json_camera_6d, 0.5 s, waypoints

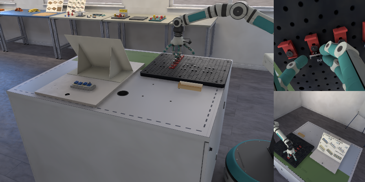R 308 -269 1812, 4 89 45, -100 1 7, 150, tips 0 -118 127, 14 -4 146, 8 11 147, -69 95 130, -29 -9 147. Base. Camera 624, -4 -89 -45
{"arm": {"position": [0.308, -0.269, 1.812], "rotation": [-0.056, 0.455, -0.889, -0.998, 0.011, 0.069], "gripper": 0.150, "thumb": [0.000, -0.118, 0.127], "index": [0.014, -0.004, 0.146], "middle": [0.008, 0.011, 0.147], "ring": [-0.069, 0.095, 0.130], "little": [-0.029, -0.009, 0.147]}, "base": [0.000, 0.000, 0.000]}

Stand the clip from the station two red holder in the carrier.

{"arm": {"position": [0.308, -0.262, 1.816], "rotation": [-0.057, 0.456, -0.888, -0.998, 0.010, 0.069], "gripper": 0.150, "thumb": [0.000, -0.118, 0.127], "index": [0.012, -0.004, 0.147], "middle": [0.007, 0.009, 0.147], "ring": [-0.069, 0.095, 0.129], "little": [-0.026, -0.008, 0.147]}, "base": [0.000, 0.000, 0.000]}
